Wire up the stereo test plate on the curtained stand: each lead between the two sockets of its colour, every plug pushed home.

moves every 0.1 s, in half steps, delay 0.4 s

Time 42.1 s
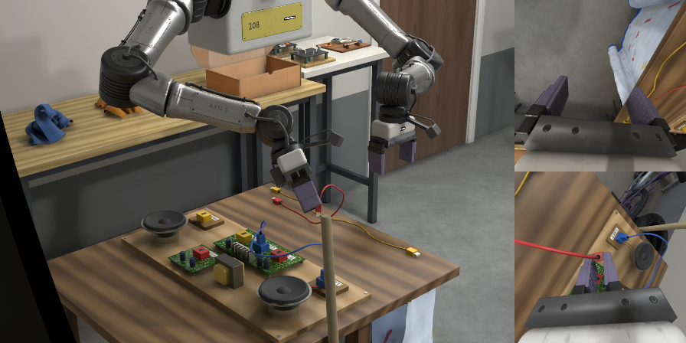C522 R522666621539577450487451414014e426607660 L573672691500600500425500434094e600633768

R470520497519532484500
R470520495519532486500
R473518492519530486500
R475516488519530486500
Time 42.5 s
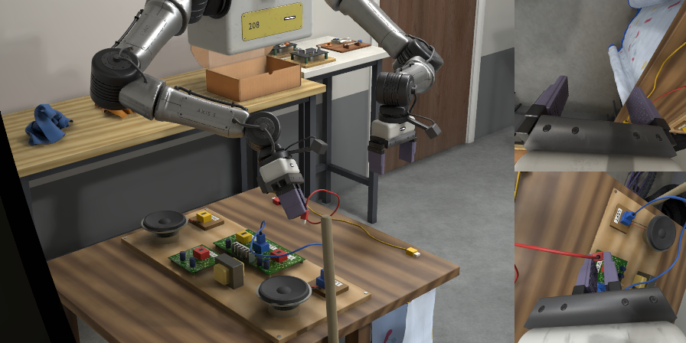C522 R515670622537580453463466413014e422609663 L573672691500600500425500434094e600633768

R475514488519532486500
R481510490517532487500
R489506493513524491500e498496500
R494504496509516493500
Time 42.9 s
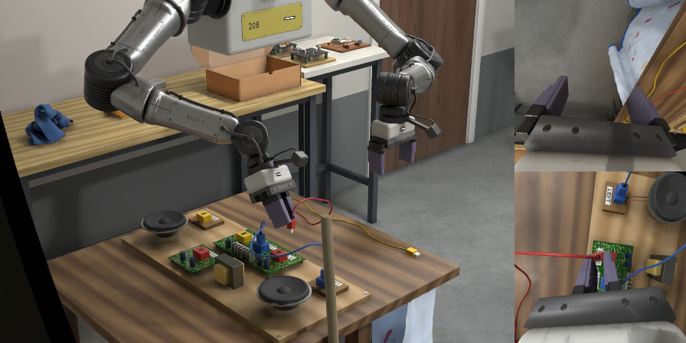C522 R509674620536583456440484421014e419610664 L573672691500600500425500434094e600633768

hold
R498500500
hold
hold
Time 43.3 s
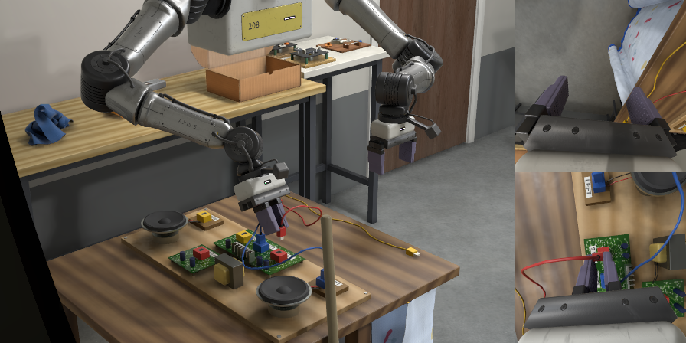C522 R505676618534584459425498434014e418610665 L573672691500600500425500434094e600632768

hold
hold
R498510500502500500500
R496520498
